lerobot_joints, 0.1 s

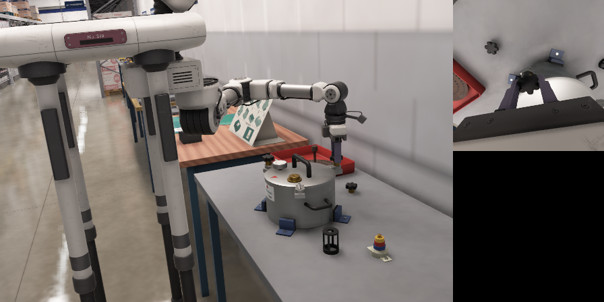R joints -57 92 90 113 87 90 143, 698 3 181, 0 0 -100, -32 -95 0, 39. Torso joints 690. Base. Camera -26 -1242 660, 25 92 -29, 95 -29 -9
{"j1.pos": -56.7, "j2.pos": 92.4, "j3.pos": 89.5, "j4.pos": 112.5, "j5.pos": 87.4, "j6.pos": 89.6, "j7.pos": 142.7, "grip.pos": 35, "t1.pos": 689.9, "forward.pos": 0.0, "left.pos": 0.0, "turn_left.pos": 0.0}

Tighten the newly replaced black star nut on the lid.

{"j1.pos": -56.6, "j2.pos": 92.4, "j3.pos": 89.5, "j4.pos": 112.4, "j5.pos": 87.5, "j6.pos": 89.6, "j7.pos": 149.0, "grip.pos": 46, "t1.pos": 689.9, "forward.pos": -0.1, "left.pos": 0.0, "turn_left.pos": 0.0}
